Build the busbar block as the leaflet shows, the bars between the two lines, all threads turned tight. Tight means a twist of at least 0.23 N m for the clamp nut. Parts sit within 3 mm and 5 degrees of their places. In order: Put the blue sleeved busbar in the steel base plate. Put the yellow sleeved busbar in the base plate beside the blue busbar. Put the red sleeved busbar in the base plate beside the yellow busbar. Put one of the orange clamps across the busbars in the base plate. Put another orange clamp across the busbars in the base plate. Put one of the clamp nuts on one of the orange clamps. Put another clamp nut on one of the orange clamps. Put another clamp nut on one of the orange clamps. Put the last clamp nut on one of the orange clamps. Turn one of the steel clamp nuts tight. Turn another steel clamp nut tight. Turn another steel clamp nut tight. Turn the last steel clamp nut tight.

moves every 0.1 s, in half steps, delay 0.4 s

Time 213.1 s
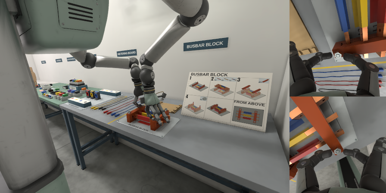C517 R503582402508599487548485414022t500479629i523599632m500519630r477602629e544463380 L489581459512599508416515447022t500521629i523397629m500481630r477398629e408499457

R500500498500518500500t500504500m500495500e503498497 L500498498500522500500t500497500m500504500
R498500499500536500500t500499500m500499500 L500498498500542500500t500499500m500499500
R498500499500556500500t500502498i500503498m500495497r500498502 L500498498500564500500t500498498i500502502m500505497r500501501
R500500498502576500500i500501499r500495504 L500500498500586500500t500494496i500506505m500511494r500504503
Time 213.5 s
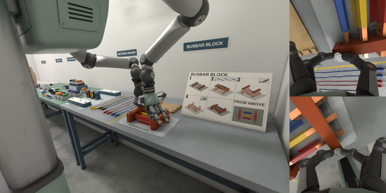C517 R503581402507599486545484412014t500482629i523599633m500514630r477602629e545462380 L489581459512599507414515450015t500518629i523397629m500485630r477398629e408498457

R500500500502592500500t500504498m500494497r500494505 L500500498500606500500t500491494m500516491r500507506
R500500498500598502500i500499501r500494505 L500498498500614500500i500506505r500507506
R501500498500598502500i500496503m500493497r500495504 L500500498498614500500t500489494i500506505r500506505
R501500498500600500500t500505498i500495504m500492497r500495504e526522455 L500500498499616502500i500506505r500507505e544462512
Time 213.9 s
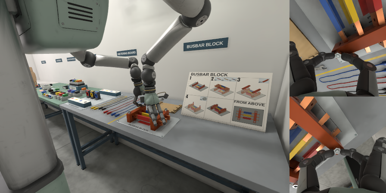C517 R502581402502599485515484402013t500483629i523600632m500513630r477602630e548465376 L489581458514599502402515486013t500517629i523398630m500486630r477398630e407495459

R501500498500600500500t500505497i500496503r500495503 L500500498500616502500i500507505m500515493r500506504
R501502498500600502500t500506497i500495503m500491496r500496503 L500500498500616500500
R501502496500600500500i500495503m500490495r500496502 L500500498500616500500r500504503
R501502496500598500500t500507496i500495504r500496503 L500500498500616502500i500503502r500505503
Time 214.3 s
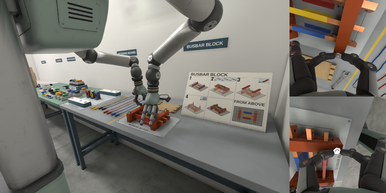C517 R502581402491599487445485418012t500483629i523598633m500513630r477595635e553471367 L489581458512599490425515564013t500517629i523405636m500487629r477405636e412488463

R501502496500598500500i500494504m500489494r500496502e514522455 L501500498500616502500i500504502
R501502496500600500500t500508496i500494504m500488494r500496502 L501500496500616500500r500501500
R501502496500600500500i500498501r500496502 L499500496500614500500r500501500
R499502496502600500500t500509495i500498501m500487493r500496502 L500500498500616502500i500503502r500502501
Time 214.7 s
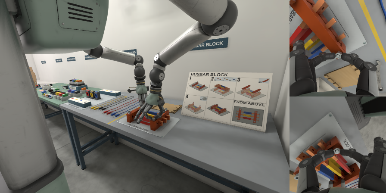C517 R502581402485599496404485478012t500483629i523592637m500512630r477590639e558477356 L489581458500599485501515599012t500517629i523411640m500487630r477411640e423481463

R499502496502600500500i500497501m500486492r500496502e497524472 L499500496500616502500i500504502r500504502
R499502496500600502500 L499500496500616500500r500505502
R499502496500600502500t500510494i500495502m500484491r500496502 L499500496500616500500i500501500
R499502496500600500500i500495503r500496502e487528497 L499500496500618500500i500502500r500503501e524466496
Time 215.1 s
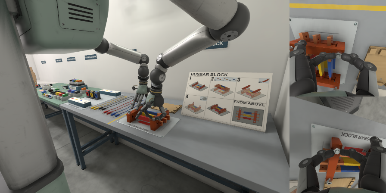C517 R502581403488599509420485558011t500483629i523587641m500512630r477585641e559482347 L489581458488599492583515554012t500517629i523415642m500488630r477415642e433475461

R499502496500600500500 L499500496500618502500i500502501r500503501
R497502497500598500500 L499502496500616502500i500504501
R497502497500596500500i500497501r500498501 L499502496500612500500
R497502497500588500500e477518524 L499502496500600500500
